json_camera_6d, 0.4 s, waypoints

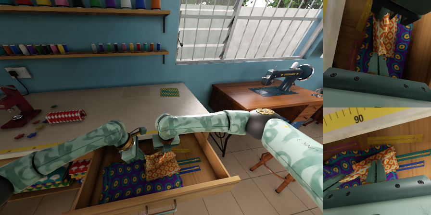R 15 212 539, -3 70 71, 99 -10 14, 2. L -90 232 510, 42 69 59, 18 57 -80, 2. Base. Head -10 35. Camera 587, 0 -82 -57
{"right": {"position": [0.015, 0.212, 0.539], "rotation": [-0.169, -0.703, 0.691, 0.985, -0.097, 0.142], "gripper": 0.002}, "left": {"position": [-0.090, 0.232, 0.510], "rotation": [0.890, -0.442, -0.111, 0.183, 0.569, -0.801], "gripper": 0.002}, "base": [0.000, 0.000, 0.000], "head": [-0.174, 0.612]}

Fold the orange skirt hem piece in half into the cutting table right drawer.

{"right": {"position": [0.018, 0.233, 0.533], "rotation": [-0.168, -0.703, 0.691, 0.985, -0.097, 0.141], "gripper": 0.002}, "left": {"position": [-0.086, 0.255, 0.502], "rotation": [0.890, -0.442, -0.111, 0.182, 0.568, -0.802], "gripper": 0.000}, "base": [0.000, 0.000, 0.000], "head": [-0.176, 0.612]}
